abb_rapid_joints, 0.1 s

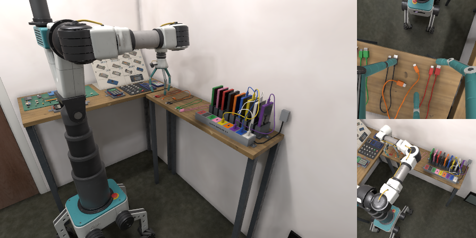R joints 92 9 -100 89 93 -84 10, 555 74 909, -6 -7 -100, 34 94 -8, 109, tips 0 -62 200, 53 30 200, -52 30 199. Torso joints 380. Base. Camera -181 -922 1358, 58 66 -47, 75 -66 0
MoveAbsJ [91.9,9.2,-100.4,89.3,93.4,-84.2,9.7], vmax, fine, tool0;
g_MoveTo 108.7;
Set_thumb [0.0,-61.8,199.8];
Set_index [52.6,30.0,199.6];
Set_middle [-52.0,29.9,199.5];
Set_torso [379.9];
Set_base [0.0,0.0,0.0];

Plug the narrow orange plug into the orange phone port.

MoveAbsJ [91.9,7.7,-100.2,86.1,95.2,-86.1,14.1], vmax, fine, tool0;
g_MoveTo 88.2;
Set_thumb [0.0,-50.7,199.8];
Set_index [42.6,24.0,199.6];
Set_middle [-41.0,23.8,199.5];
Set_base [0.1,-0.1,0.0];
